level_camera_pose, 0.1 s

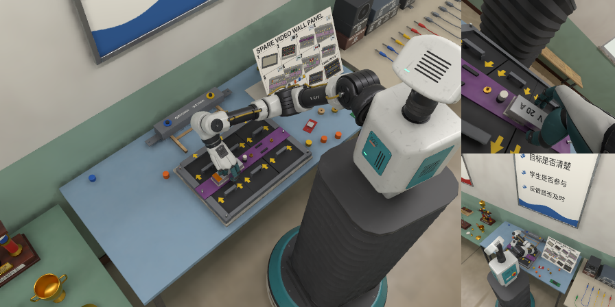R -19 1309 826, 0 100 0, 65 0 -76, 55, tips 14 11 125, 24 81 126, 6 81 125, -10 41 59, -22 41 54. Base. Camera 1367, -1 82 57, 100 1 0
R495827457500600500565500424055t500500500i500500500m500500500r500500500l500500500 B500500500

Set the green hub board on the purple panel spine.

Ri500501500r500500501l501498505
